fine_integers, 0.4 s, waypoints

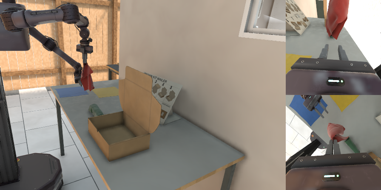R 489 -35 1147, 0 15 -99, 80 -59 -9, 3. L 506 110 917, 1 -98 -20, -100 -1 0, 32. Base. Camera 137 -1573 1461, 46 82 -34, 88 -47 6
48896,-3463,114687,-26866,-13509,-1039,260,50560,11032,91695,13632,-13574,11125,3223,0,0,0

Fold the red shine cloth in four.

48965,-3510,115401,-27921,-11086,-894,532,50854,11028,92189,13505,-13439,11198,3223,12,6,1
